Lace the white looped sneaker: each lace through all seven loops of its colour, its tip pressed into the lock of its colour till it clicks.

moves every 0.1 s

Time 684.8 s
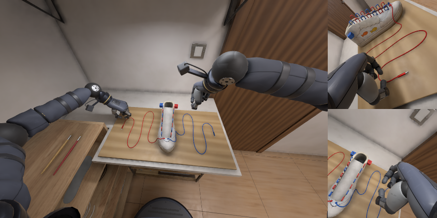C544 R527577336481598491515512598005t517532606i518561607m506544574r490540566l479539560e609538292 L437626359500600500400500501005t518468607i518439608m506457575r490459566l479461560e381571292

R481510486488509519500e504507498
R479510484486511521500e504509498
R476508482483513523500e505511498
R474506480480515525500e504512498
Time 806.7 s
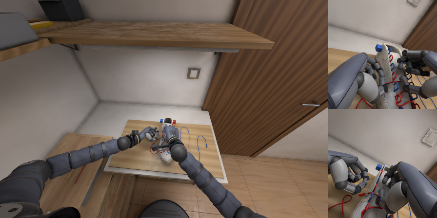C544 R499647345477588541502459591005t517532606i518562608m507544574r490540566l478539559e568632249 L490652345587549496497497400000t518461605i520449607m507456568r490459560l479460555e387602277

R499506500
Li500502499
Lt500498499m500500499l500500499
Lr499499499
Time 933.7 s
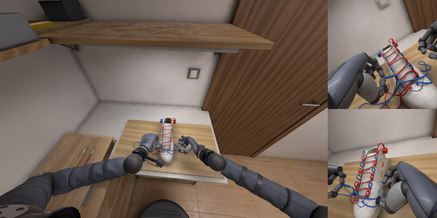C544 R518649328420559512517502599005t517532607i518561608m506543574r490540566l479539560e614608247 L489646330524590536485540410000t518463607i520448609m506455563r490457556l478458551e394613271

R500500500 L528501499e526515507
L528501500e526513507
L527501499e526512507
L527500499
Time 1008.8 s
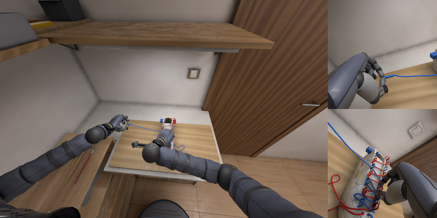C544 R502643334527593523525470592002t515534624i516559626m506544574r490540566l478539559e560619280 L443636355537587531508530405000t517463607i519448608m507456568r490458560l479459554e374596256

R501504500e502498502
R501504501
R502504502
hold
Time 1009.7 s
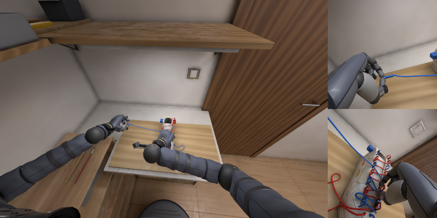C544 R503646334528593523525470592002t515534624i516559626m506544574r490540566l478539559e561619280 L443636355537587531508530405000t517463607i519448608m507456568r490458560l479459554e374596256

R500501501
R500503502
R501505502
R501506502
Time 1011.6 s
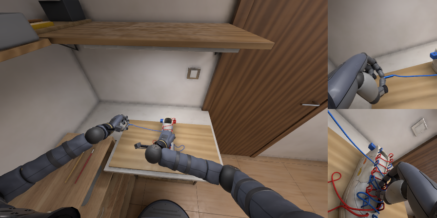C544 R504649335527594523525470592002t515534625i516560626m506544574r490540566l478539559e562620279 L443636355537587531508530405000t517463607i519448608m507456568r490458560l479459554e374596256

R504504500
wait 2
Rt499497501
Rt499501501i501496500
R502502500t499503500i501495500
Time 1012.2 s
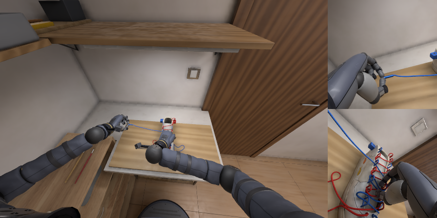C544 R504649335527594523525470592002t516534624i516559626m506544574r490540566l478539559e563620279 L443636355537587531508530405000t517463607i519448608m507456568r490458560l479459554e374596256

R501502500t499504500i500494500
Rt499505500i500494500
Ri501494499
R501502500t500504500i501493498
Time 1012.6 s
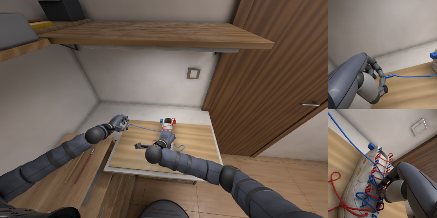C544 R504649335527593523525470592000t515538625i516554626m506544574r490540566l478539559e562620279 L443636355537587531508530405000t517463607i519448608m507456568r490458560l479459554e374596256

Rt500506500i501493498
Rt500507500
R501501501t500507499
R501500501i500498499
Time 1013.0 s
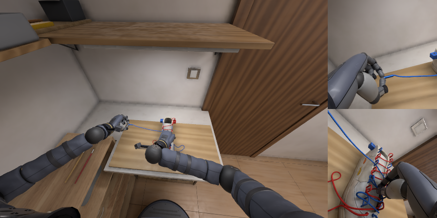C544 R504649335527593523525470592000t514540626i517551626m506544574r490540566l478539559e562620279 L443636355537587531508530405000t517463607i519448608m507456568r490458560l479459554e374596256

R501498501t501509497i501493498m500500499r500500499l501500499
R500495501t502513495i502489496m500500497r500500497l501500497
R499494501t501509496i501491497
R498494500t501505498i501494498m500500497r500500497
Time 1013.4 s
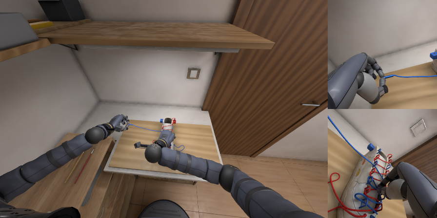C544 R504647335527593523525470592000t514542625i517551626m506544572r490540563l479539557e562620280 L443636355537587531508530405000t517463607i519448608m507456568r490458560l479459554e374596256

R499495500t501507498i501493498m500500497r500500497l500500498
R499496500t502508497i501492497m500500497l500500498
Rt502510497i501491497m500500497r500500497l500500498
R500500500t502506498i501496499r500501498l500501499
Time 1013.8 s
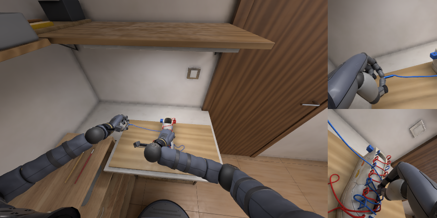C544 R503646335527593523525470592000t513540625i517550625m506544568r490540561l479539555e561619280 L443636355537587531508530405000t517463607i519448608m507456568r490458560l479459554e374596256

Rt502503499i500501500m500500501r500501501l500500501
Rt502506499i500498500m500499504r500500504l500500503
hold
Rt501506498m500500503
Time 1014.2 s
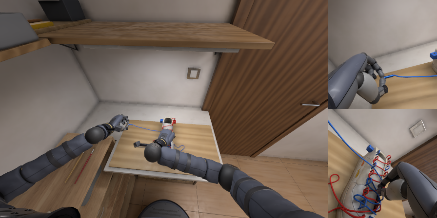C544 R503646335527593523525470592000t514541625i517552626m506543571r490540563l478540557e561619280 L443636355537587531508530405000t517463607i519448608m507456568r490458560l479459554e374596256

Rt501506498i501496499m500501500
Rm500500499r500501499l501500499
Ri501494498m500500498r500501498
R501497500500499502500i501495498
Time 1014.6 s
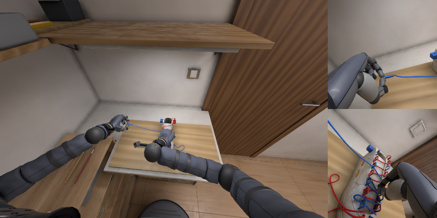C544 R503646335527593523525470592000t514541625i517552626m506544570r490541563l479540557e561619280 L443636355537587531508530405000t517463607i519448608m507456568r490458560l479459554e374596256

R502494500501498505500
R504490499501497509500
R506487498502495513500m500500499l500500499e524499495
R508489499503493516500r499500499
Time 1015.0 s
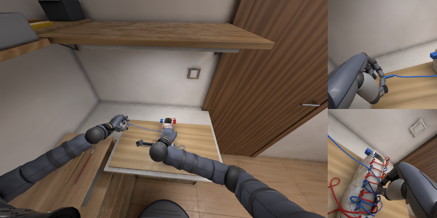C544 R504642335515596525524472593000t514541625i517552626m506544569r490541562l479540556e568619278 L443636355537587531508530405000t517463607i519448608m507456568r490458560l479459554e374596256

R511494499503493516500m500500499
R513498499502493516500
R513500499502493517500i501496499
R513502499503493517500t502504498
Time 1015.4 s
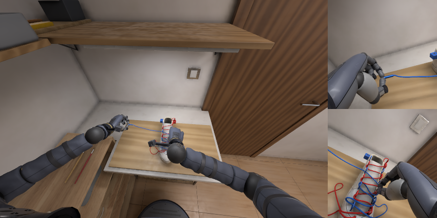C544 R508641335488595529521474594000t514541625i517552626m506544569r490541561l479540555e583619271 L443636355537587531508530405000t517463607i519448608m507456568r490458560l479459554e374596256

R514503499503493517500
R514502499503493517500t501504498e539489478
R514503499503493517500
R513504500503493517500
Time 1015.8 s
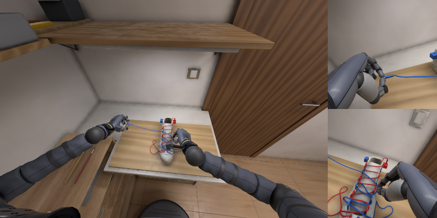C544 R513641335463588530517475595000t514541624i518552626m506544569r490541561l479540555e599615262 L443636355537587531508530405000t517463607i519448608m507456568r490458560l479459554e373596256

R511506500502492517500
R509508501503492517500
R508511501503493517500i500497499
R507513501503493517500t501504499
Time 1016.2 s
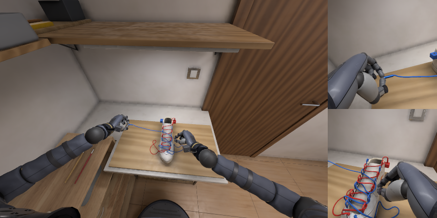C544 R516644335439574528513475596000t514541624i518552626m506544569r490541561l479540555e608612252 L443636355537587531508530405000t517463607i519448608m507456568r490458560l479459554e373596256

R506513501503493517500
R504513501502494515500t501504498
R502512501502495512500t501504498
R500510501502496509500
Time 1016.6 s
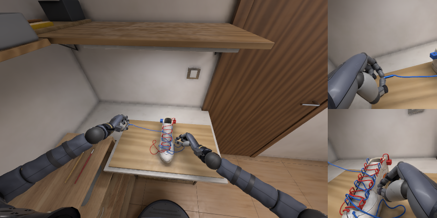C544 R517649336422559524510474596000t514541624i518552626m506544569r490541561l479540555e608614245 L443636355537587531508530405000t517463607i519448608m507456568r490458560l479459554e373596256

R500508500501497506500
R500505500
Rt501504499
R500500500
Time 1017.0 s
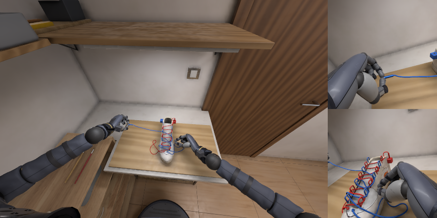C544 R517651335419554522509474596000t514541624i518552626m506544569r490541561l479540555e607616244 L443636355537587531508530405000t517463607i519448608m507456568r490458560l479459554e373596256

hold
hold
R498500500
R496500501
R493500502
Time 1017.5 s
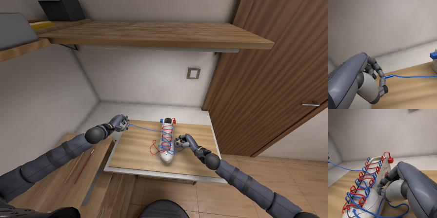C544 R516651336419554522509474596000t514541624i518552626m506544569r490541561l479540555e606616244 L443636355537587531508530405000t517463607i519448608m507456568r490458560l479459554e373596256

R492501502
R493499501
R495497501
R498495500
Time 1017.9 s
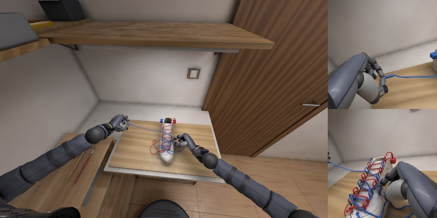C544 R513651336419554522509474596000t514541624i518552626m506544569r490541561l479540555e605617246 L443636355537587531508530405000t517463607i519448608m507456568r490458560l479459554e374596256

R499494500t501506499i501495498
R500493500t501511497i501490496m500500499r500501499l500501499
R499493500t502513497i502489496m500500497r500501498l500501498
R499492500i501489496r500501497
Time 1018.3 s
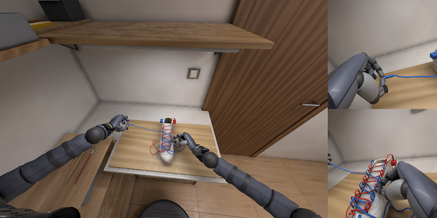C544 R513648336419554522509474596000t513542624i519551625m506544567r490542560l478541554e605616246 L443636355537587531508530405000t517463607i519448608m507456568r490458560l479459554e373596256

R500492500m500500497l500501498
R499493500t502512496i500489495m500501497r500501497l500501498
R499495499l500501498
R500497499i501488495r500501498
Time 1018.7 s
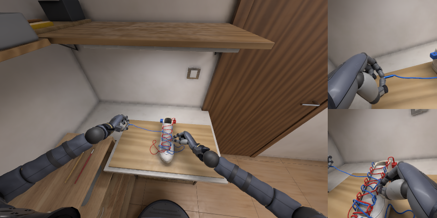C544 R513645336419554522509474596000t513543624i518551625m506545563r490542557l478542552e607615247 L443636355537587531508530405000t517463607i519448608m507456568r490458560l479459554e374596256

R500498500t503513496
Ri501487496
R500500500
hold
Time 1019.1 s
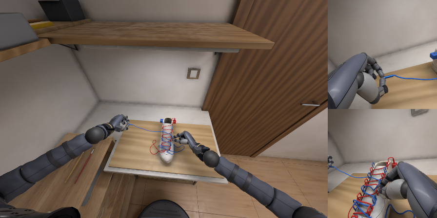C544 R513645336419554522509474596000t512543625i516552626m506545563r490543556l478542551e607615247 L443636355537587531508530405000t517463607i519448608m507456568r490458560l479459554e373596256

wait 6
Rt503503499i501496499m500500501r500500501l501499501
Rt503502499i501497499m500499504r500499504l501498503
Rt503505498i502493498m500499506r500498505l501498504
Rt503511497i502489496m500499504
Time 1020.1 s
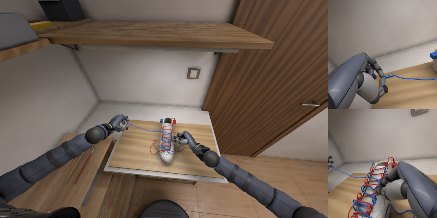C544 R513645336419554522509474596000t513541625i518550625m506544568r490541560l479540554e607615247 L443636355537587531508530405000t517463607i519448608m507456568r490458560l479459554e374596256

Rt503515496i502488495m500500499r500500499l500501500
Rm500500497l500501498
Rm500500497
Ri500488495m500500497r500501497l500501498
Rm500501498l500501498
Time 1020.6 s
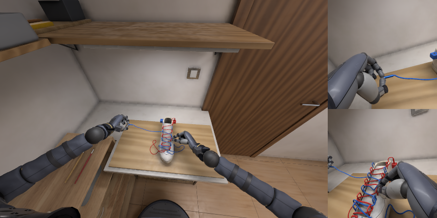C544 R513645336419554522509474596000t513543625i518551626m506544564r490542558l478541552e607615247 L443636355537587531508530405000t517463607i519448608m507456568r490458560l479459554e374596256

Rm500501498
Rm500501499r500501499
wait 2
Rt503503498i501497499m500500501r500500501l501500501
R500499500m500499504r500499503l501499503 L499500500
R499498500m500499505r500498504l501498504 L497499500
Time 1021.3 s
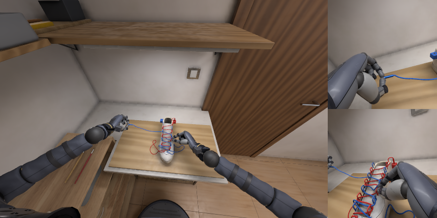C544 R513645336419554522509474596000t513542624i517552626m506544565r490542558l479541553e607615247 L443636355537587531508530405000t517463607i519448608m507456568r490458560l479459554e373596256

R498497501t502505498i501495499 L494499500
R497496501t502508498i501492497m500500502r500499502 L493499500
R496496501t503513496i502488495m500500499r500500499l500501499 L492498501
R496497502i502488495m500500497r500501498l500501498 L492498501
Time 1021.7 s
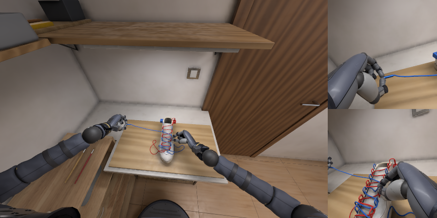C544 R512644337419554522509474596000t513542624i518551625m506544568r490541560l479540555e607614249 L440635355537587531508530405000t517463607i519448608m507456568r490458560l479459554e372593256

R497498502r500501497 L492498501
R498499502t503513497i500488496m500500497r500501497l500501498 L492498501500499500500
R498499501m500501498l500501498 L492498500
Rm500501498r499501498 L493498500
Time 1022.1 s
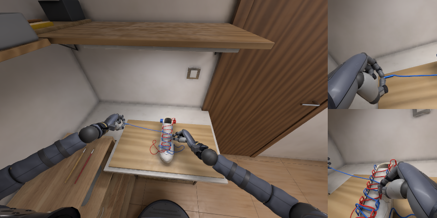C544 R511643338419554522509474596000t512543625i517552626m506544564r490542557l478541552e606615250 L436634356537587531509530405000t517463607i519448608m507456568r490458560l479459554e370591255

Rt503503499i501496499m500501500r499500500l501500500 L494499501
Rt503501499i501498500m500499504r500499503l501499503 L496499501
Rt503500499i501499500m500499506r500498506l501498505 L498500500
Ri501498499m500499506r500499506
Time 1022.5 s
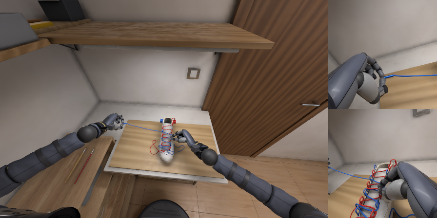C544 R511643338419554522509474596000t512542624i517552626m506544568r490541561l479540555e606615250 L435634356537587531509530405000t517463607i519448608m507456568r490458560l479459554e369589254

Rt503503498i501497499m500500504l500499503
R499500500500500501500t503504498i501496498r500500501l500500501
Rm500500499r500500499l500500499
Rt502504499r500500498
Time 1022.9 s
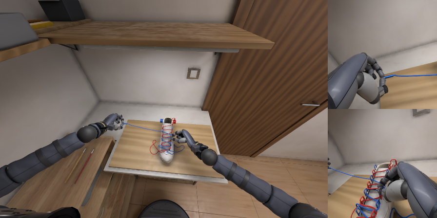C544 R511643338418554522509474596000t513542624i518552625m506544570r490541562l478540556e606615250 L435634356537587531509530405000t517463607i519448608m507456568r490458560l479459554e370589254

Rm500500498
R503499500
R506498500499500500500m500500499l501501499
R510496503497501500500e511488508 L499499500
R513495507495502500500 L498499500
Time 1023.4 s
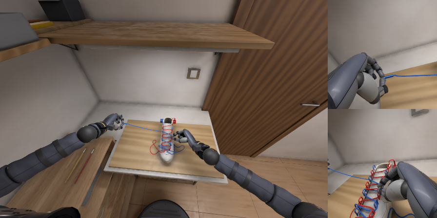C544 R513642338419554521510476597000t513542624i518552625m506544568r490541561l479540555e609612251 L435634356537587531509530405000t517463607i519448608m507456568r490458560l479459554e370589254

R515496512491502500500t502503498i500497499 L497499501
R515497516488503500500r500500499 L496499501
R516497519487504499500 L495499501
R516497517487503499500 L495499500
